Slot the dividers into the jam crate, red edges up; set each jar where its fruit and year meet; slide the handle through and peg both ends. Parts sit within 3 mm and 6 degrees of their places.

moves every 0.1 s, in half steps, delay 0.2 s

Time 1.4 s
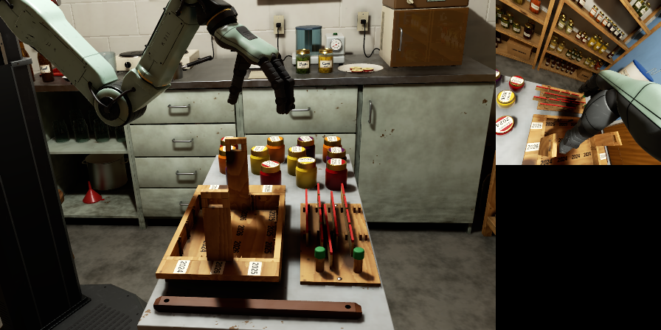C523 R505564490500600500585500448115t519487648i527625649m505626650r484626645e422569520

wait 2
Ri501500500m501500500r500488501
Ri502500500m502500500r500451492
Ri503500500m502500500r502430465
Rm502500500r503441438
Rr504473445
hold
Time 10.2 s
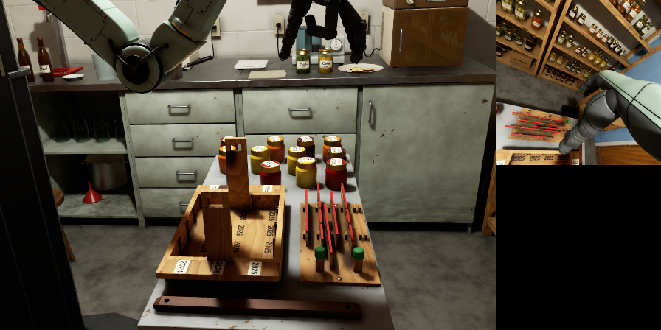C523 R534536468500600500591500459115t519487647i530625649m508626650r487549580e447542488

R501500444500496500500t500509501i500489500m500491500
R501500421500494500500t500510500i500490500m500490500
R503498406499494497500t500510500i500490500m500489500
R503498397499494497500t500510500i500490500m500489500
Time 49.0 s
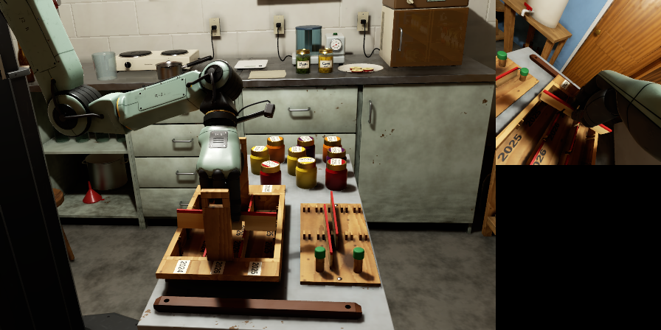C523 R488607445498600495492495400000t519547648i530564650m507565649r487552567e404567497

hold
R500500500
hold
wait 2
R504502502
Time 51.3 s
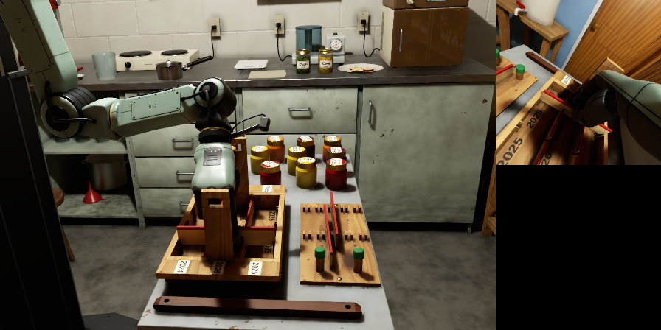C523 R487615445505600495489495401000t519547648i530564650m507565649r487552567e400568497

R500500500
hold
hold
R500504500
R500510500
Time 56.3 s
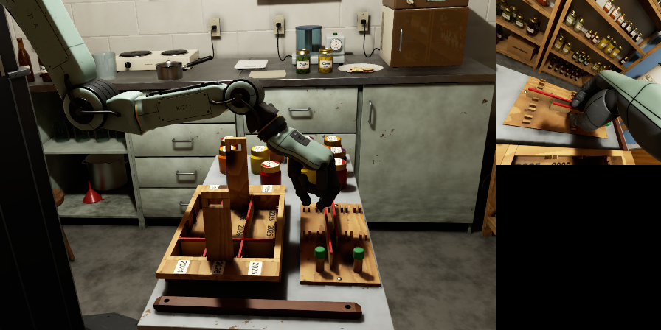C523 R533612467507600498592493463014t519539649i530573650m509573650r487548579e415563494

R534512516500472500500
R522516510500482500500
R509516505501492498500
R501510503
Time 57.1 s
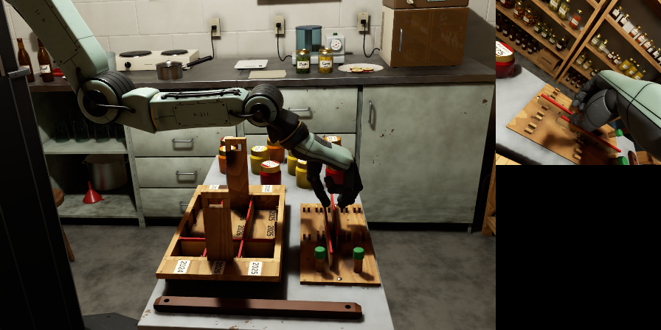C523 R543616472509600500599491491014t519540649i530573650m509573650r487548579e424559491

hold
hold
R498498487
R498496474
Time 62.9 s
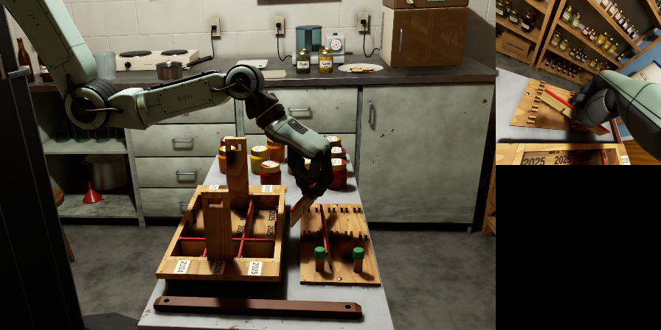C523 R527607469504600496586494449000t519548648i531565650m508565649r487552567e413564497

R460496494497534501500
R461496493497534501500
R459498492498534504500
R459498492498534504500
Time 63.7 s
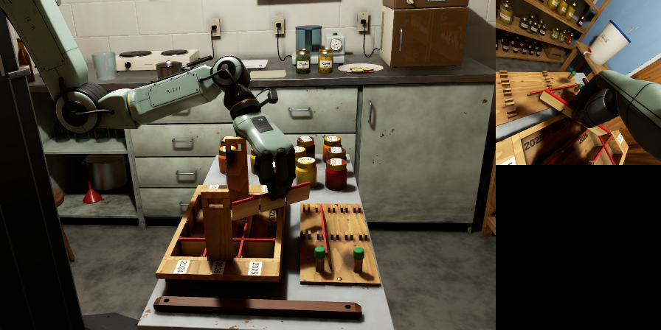C523 R509606465500600492547493412000t519548648i531565650m508565649r487552567e406566500

R461500493498534504500
R461500493498534504500
R461500493498534504500
R459502492498534504500
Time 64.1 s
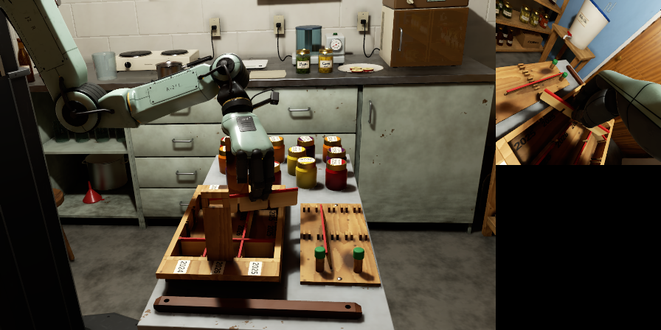C523 R500605464497600491522492403000t519548648i531565650m508565649r487552567e406566501

R462504491498534504500t502522491
R465508493501530503500
R476510494501522503500
R486512497501512503500
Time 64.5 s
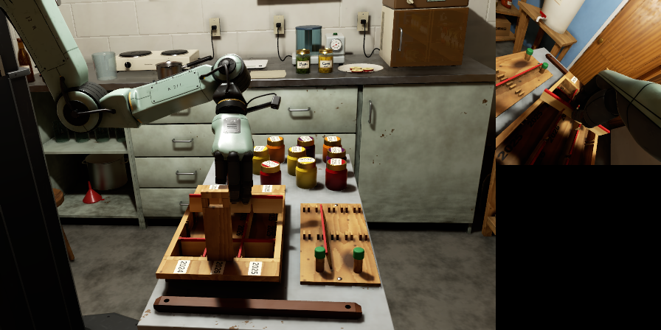C523 R492606462494599491499491400000t519548648i531565650m508565649r487552567e406566501

R494506499
R498502499499502502500
hold
hold
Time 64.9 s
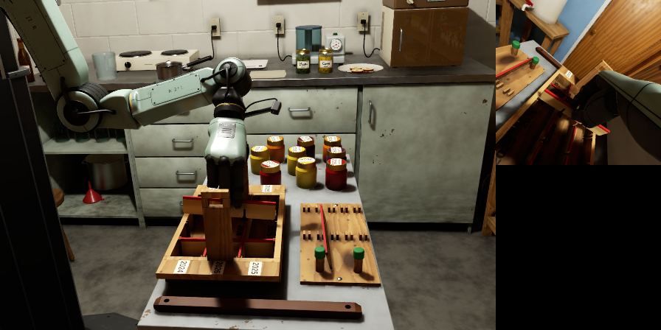C523 R489608461492599492491492401000t519548648i531565650m508565649r487552567e407566501

hold
R500500500
R500504500499498497500
R502506501
R500508500
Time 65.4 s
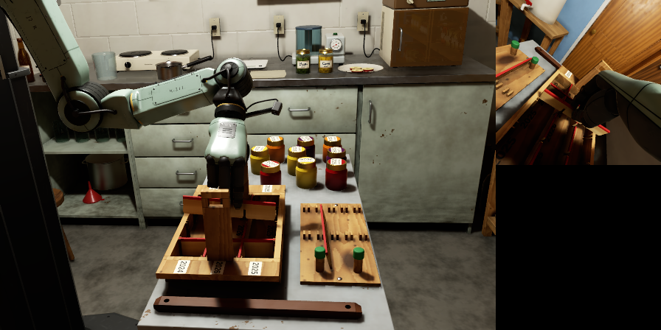C523 R489608461492599492491491401000t519548648i531565650m508565649r487552567e407566501

R500510500
R500512500
R500512500
R500510500
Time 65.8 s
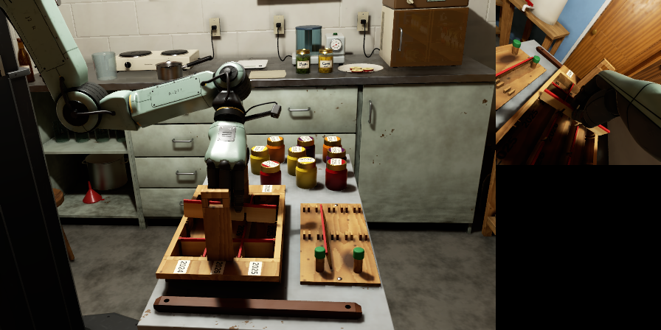C523 R489610461493599491492491401000t519548648i531565650m508565649r487552567e406566501

R504506500
R504502500499500497500
R500504500499500493500
R496508500499500488500
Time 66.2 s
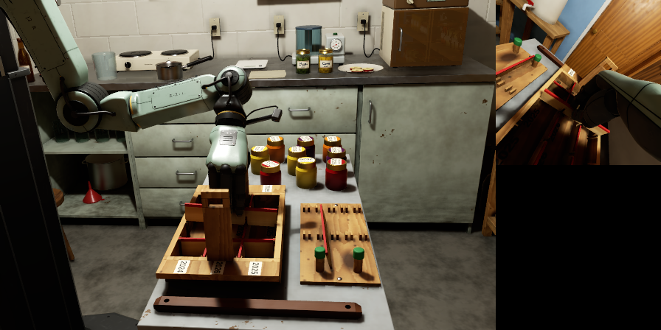C523 R490612461493599491491491401000t519548648i531565650m508565649r487552567e406566501

R495510502500500487500
R496510500
R500506500500500500500
R500504500
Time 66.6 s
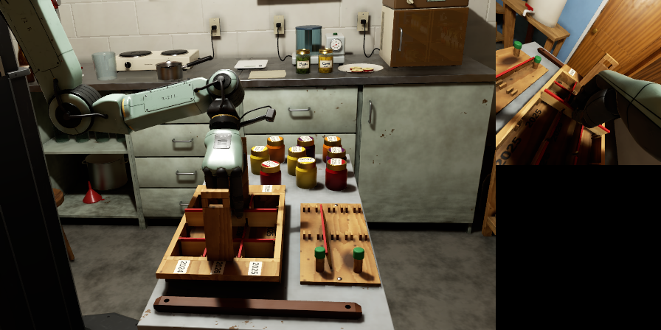C523 R489614462501600491491491401000t519548648i531565650m508565649r487552567e402567501

hold
hold
hold
hold
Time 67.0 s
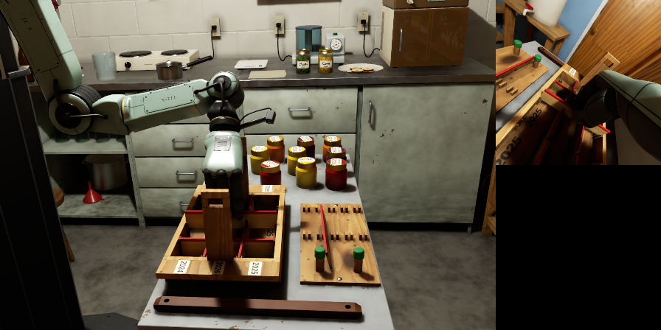C523 R489614461500600491491491401000t519548648i531565650m508565649r487552567e402567501

R502506501
R502516501
R500524500499500502500
R500526500
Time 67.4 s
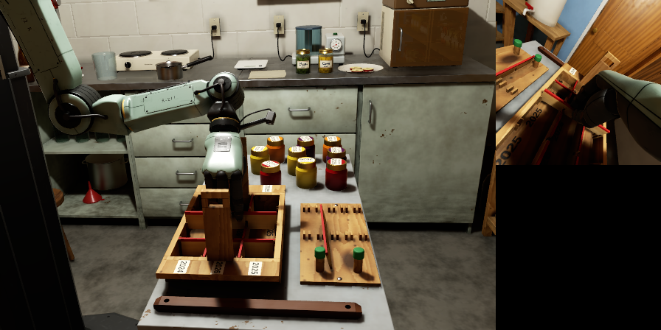C523 R489615462500600491491491401000t519548648i531565650m508565649r487552567e402567501

R501520498
R501514498500502500500t501517494i498490496m500492497
R500508500t500506498i499497499m500497499
Rt500499500i500501500m500501500
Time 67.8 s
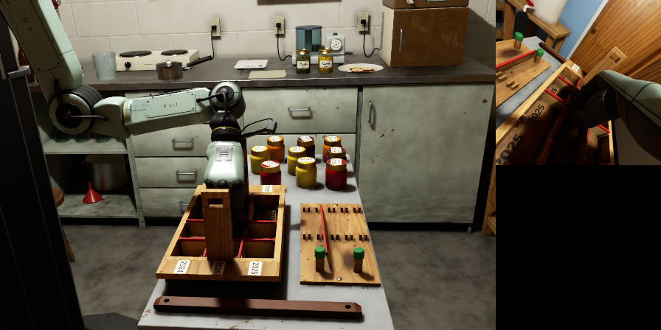C523 R489621461499600491491491401000t519548648i531565650m508565649r487552567e402567501

hold
Ri500501500
Rt500500499i500501500m500501500
Rt500498500i500503500m500503500
Rt500495500i500505500m500506500r500498503
Rt501495501m500505500r500497507
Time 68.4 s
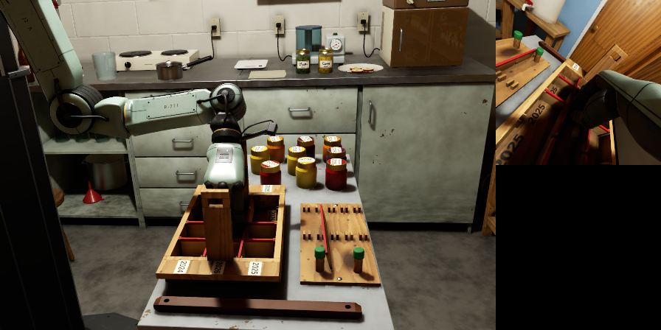C523 R489621461499600491490491401003t519545648i531567650m508567650r487552567e402567501

Rr500497508
Rr500498507
Rr500499505
Rr500500504
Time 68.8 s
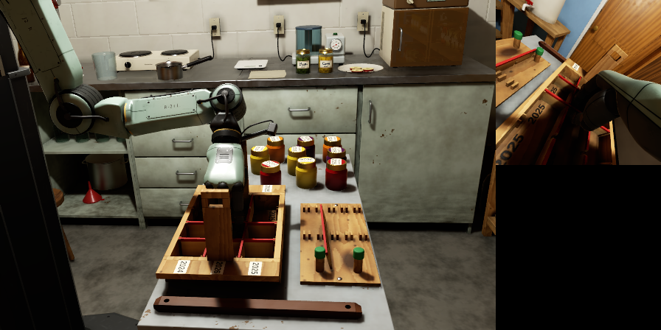C523 R489621461499600491490491401013t519541649i531572650m508573650r487549574e402567501

hold
hold
R500488500
R500474500500498500500
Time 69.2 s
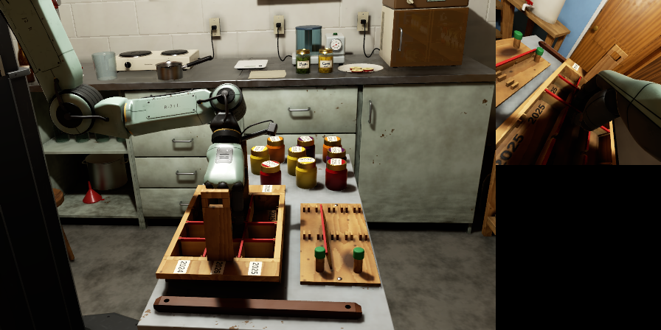C523 R489621461499600491490491401014t519540649i531572650m508573650r487548579e402567501

R510464498498490499500
R519462499497480501500
R526474498497472501500
R530488498496470500500
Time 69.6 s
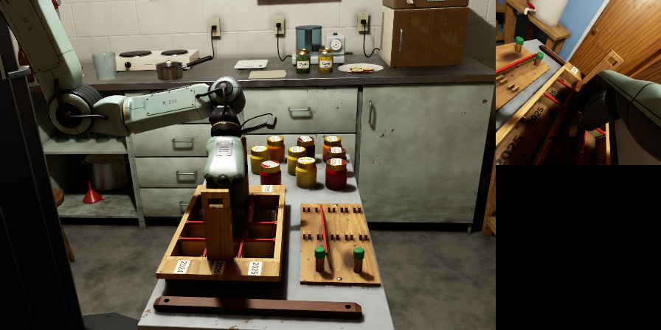C523 R490616461500600490493490401014t519540649i531572650m508573650r487548580e402567501

R531496496494470499500
R530500498494468499500
R529500497496468498500
R529500497496468498500
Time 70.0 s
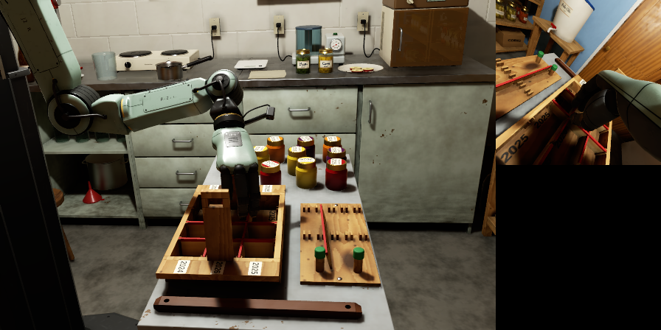C523 R497612461502599487515487402014t519540649i531572650m508573650r487548580e401567501

R529500497495468497500
R531500496496468495500
R531500496496468495500
R530500495496468495500
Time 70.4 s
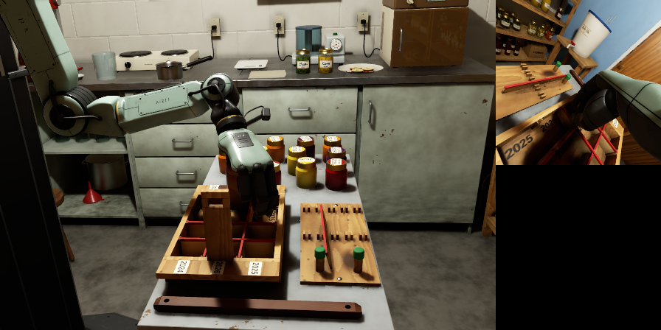C523 R504612460507599484542483411014t519540649i531572650m508573650r487548580e398568500

R529502497496468495500
R529502497497468496500
R529502497497468496500
R530500495497468496500
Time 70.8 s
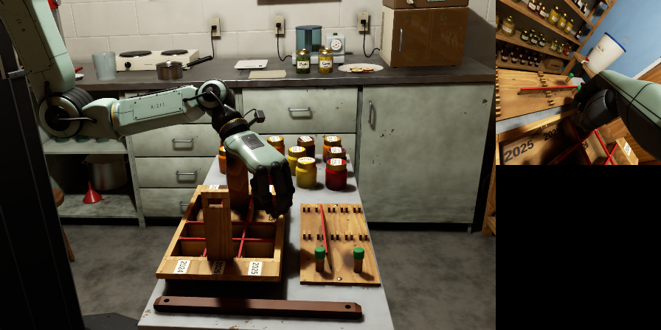C523 R511612459512598483560479423014t519540649i531572650m508573650r487548580e397568500

R530500495497468496500
R530500495498468495500
R530500495498468495500
R530500495498468495500
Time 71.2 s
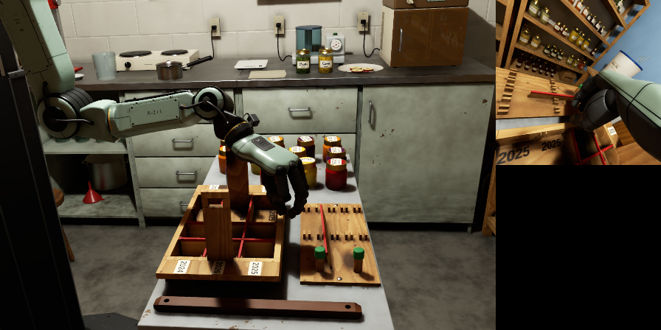C523 R518612458518597485577477440014t519540649i531572650m508573650r487548580e397568498

R530500495498468495500
R531500494498470495500
R531502494498470495500
R530504495498468495500
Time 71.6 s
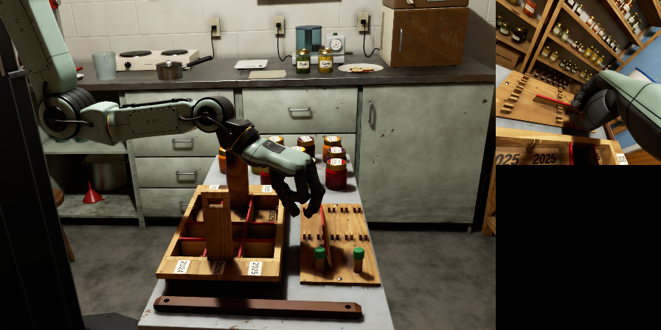C523 R526612457525596489589472464014t519540649i531572650m508573650r487548580e401567495

R528508495500468496500
R525512495500472496500
R518514496500482496500
R508514498501492498500
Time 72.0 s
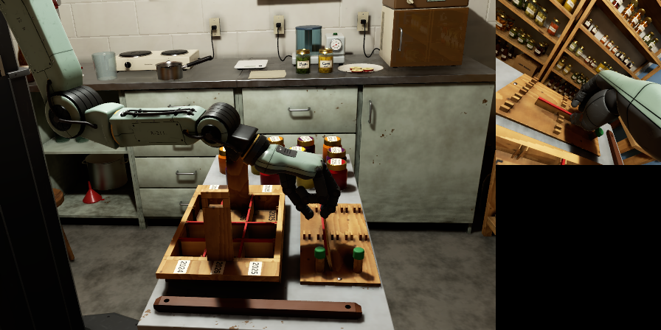C523 R533614456531595495594469486014t519540649i531572650m508573650r487548580e407565490

R502510501
hold
hold
hold
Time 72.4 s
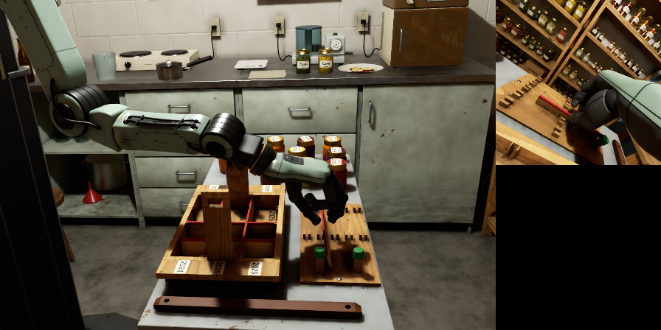C523 R534616456532595497594468492014t519540649i531572650m508573650r487548580e408565489

hold
R500506500
R498514499
R498520499
R500522500t500502500i500498500m500499500
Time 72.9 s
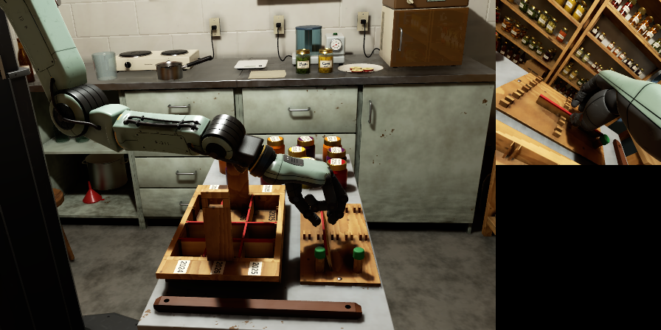C523 R534618456532595497594468492014t519540649i531572650m508573650r487548580e408564489

R500518500t500506500i500495500m500496500
R500512500501498498500i500495500
Rt500505500i500495500m500496500
R500502500t500505500i500494500m500496500
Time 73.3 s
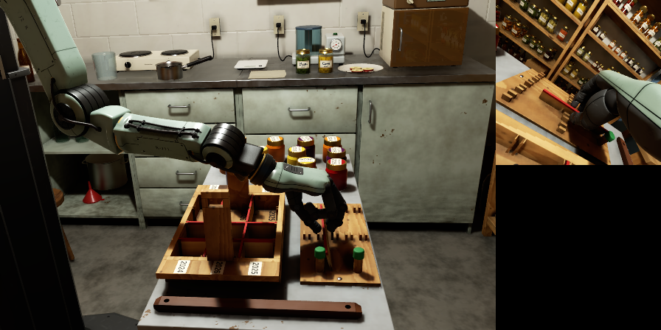C523 R534622456532595497594468492007t520543649i531569650m508571650r487548580e409564489

Rt500503500i500496500m500496500
Rt500500499i500500499m500495500
R500502500t500507498i499495498m500499499
R500500500t501517494i498491497m500495497r500500497
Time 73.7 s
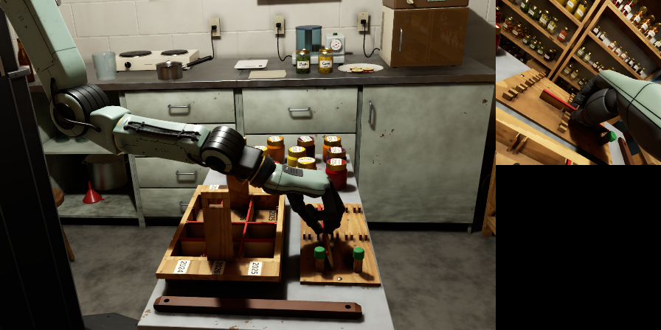C523 R534622456533594498594467492001t519546650i531565651m508566650r487548580e409564489

R500490500t503526490i497487496m499492495r500500496
R498478499t503527489i497486495m499489494
R500458500r500500497
R500446500r500500497
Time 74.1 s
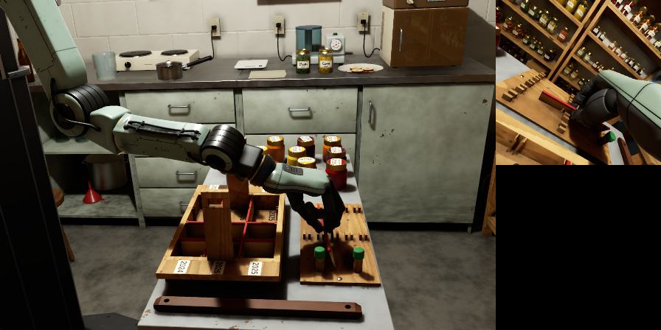C523 R534621456533595498594467492000t519548649i531564651m508566650r487549576e409564489

R500454500r500500497
R500472500r500501497
R500486500r500501497
hold
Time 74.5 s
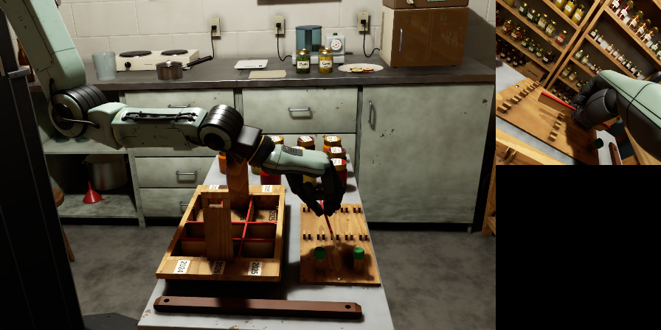C523 R534611456533594497594467492000t519548649i532564650m508566649r487549573e408565489

Rt504526489r500501497
hold
R500498500
R495490502499496502500i496487494r500502498
R488482505499490502500
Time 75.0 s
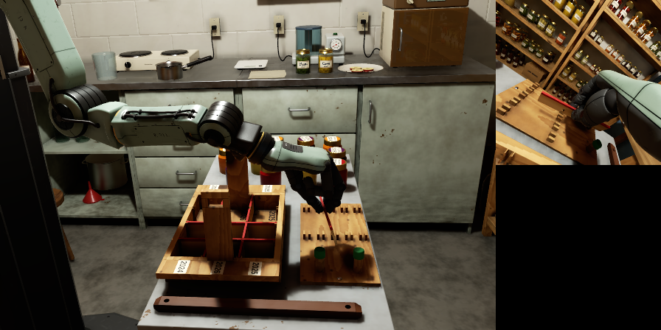C523 R534610456533595498594467492000t519548649i532564650m508566649r487550569e408565489

R476482510498480504500
R467484514499472506500
R465488515499468506500
R465492515500466504500
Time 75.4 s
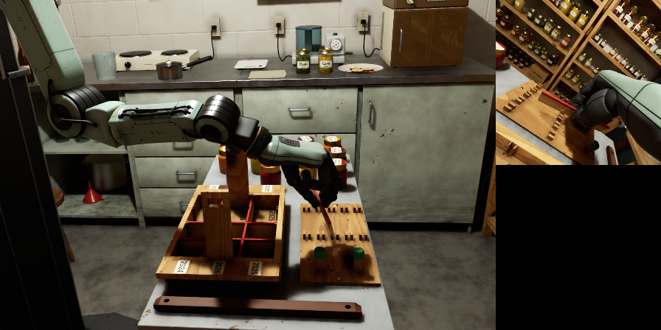C523 R531607457531595499595469501000t519548649i531564650m508566649r487552567e407565489

R464496517499466506500
R465496515499466506500
R465496515499466506500
R464498517496468507500
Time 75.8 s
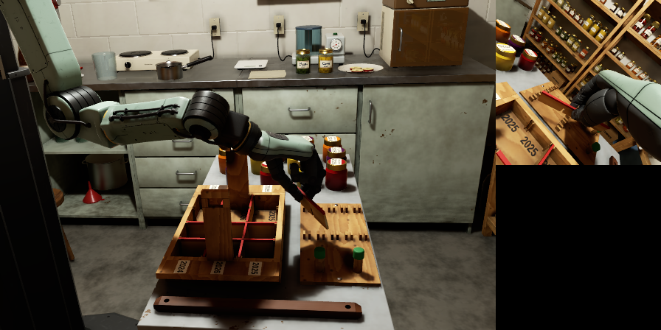C523 R523605461527596505593473524000t519548649i531564650m508566649r487552567e406565487

R465500518496468507500
R465500518497466505500
R465500515497466505500
R465500515497468505500
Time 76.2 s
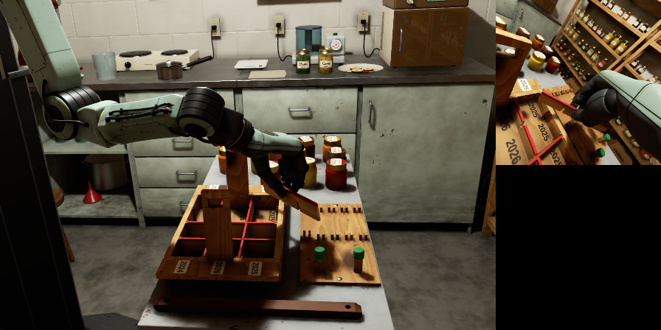C523 R514604466521597509584478550000t519548649i531564650m508566649r487552567e407564485

R464500517497466505500
R465500518497466505500
R465502518495468504500
R464502517494468506500
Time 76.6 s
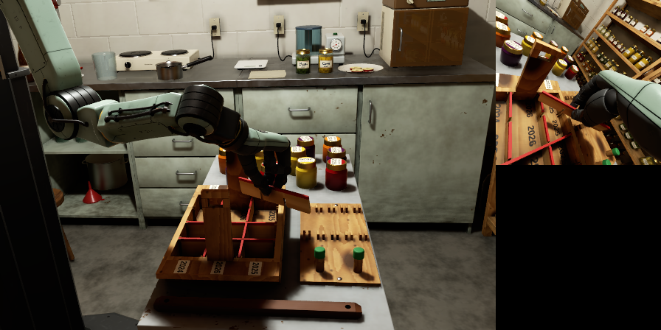C523 R507604469516598510571481568000t519548649i531564650m508566649r487552567e407564484

R464502517495466504500
R465502518494466503500
R465504520494468503500t505525490m499488494
R465506520495468504500
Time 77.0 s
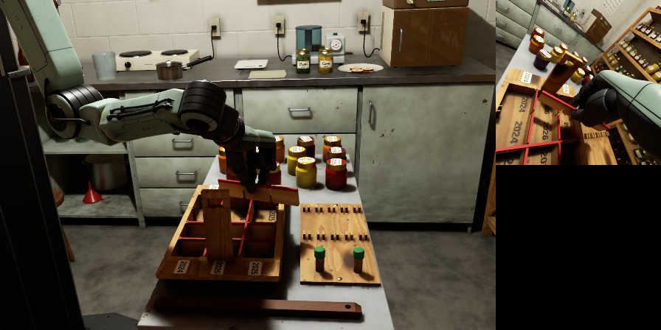C523 R499605473511599510552486584000t519548649i531564650m508566649r487552567e409564483

R465508518496468503500
R467510514495470502500
R476512510496478503500
R487512507499488502500
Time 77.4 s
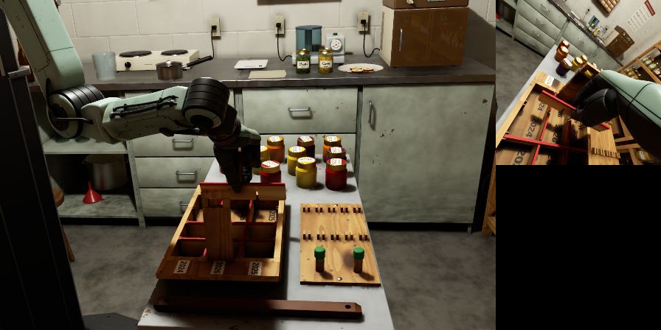C523 R490606477507599507527491596000t519548649i531564650m507566649r487552567e409564485

hold
hold
R500500500500500500500
hold
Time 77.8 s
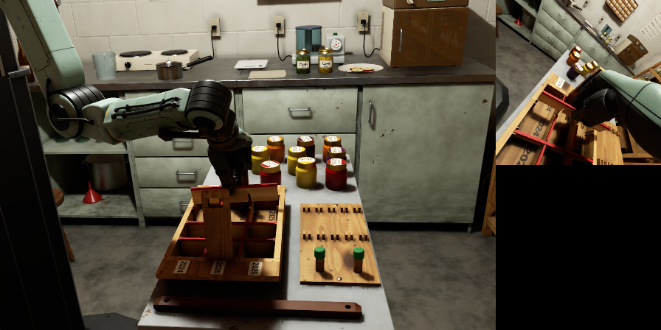C523 R487608478506600506519493598000t519548649i531564650m507566649r487552567e409564485

hold
R500502500498500499500
R500504500496498500500
R500506500496496500500
R503508499
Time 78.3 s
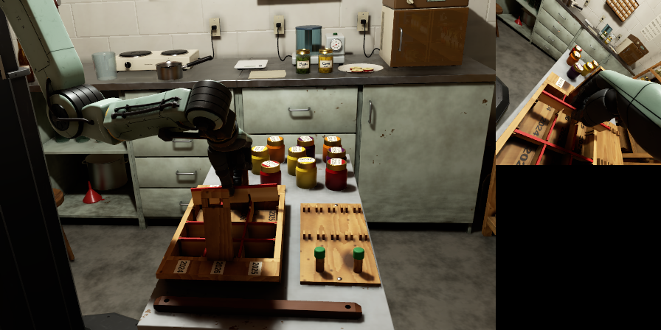C523 R487609478506600505518494598000t519548649i531564650m507566649r487552567e408564485

R502510501
R500510500
R500510500
R498510499
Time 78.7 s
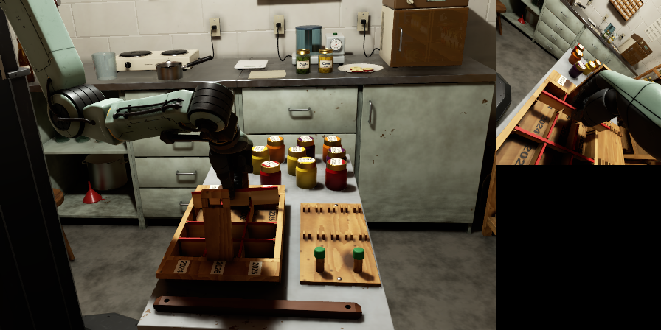C523 R487611478506600504517495598000t519548649i531564650m507566649r487552567e409564486

R496506500
R495504502499500502500
R500506500501500507500
R504508500501500512500
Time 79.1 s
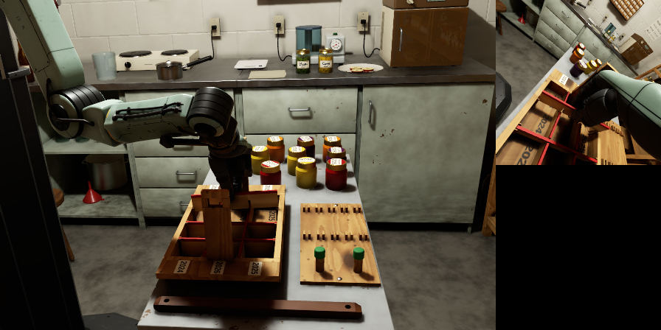C523 R487612478506600504517495598000t519548649i531564650m507566649r487552567e408564486

R504510500502500513500
R504508500
R501506498500500500500
hold
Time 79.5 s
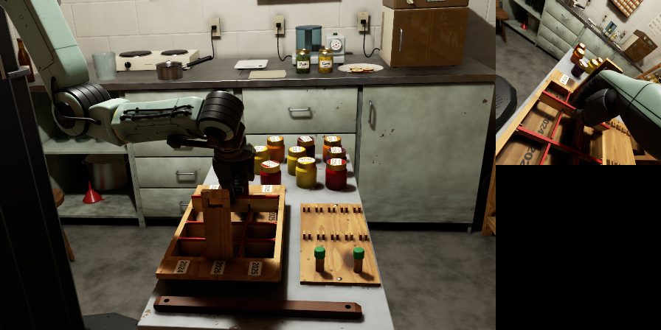C523 R487614478498600505517495598000t519548649i531564650m507566649r487552567e412563484

hold
hold
hold
hold
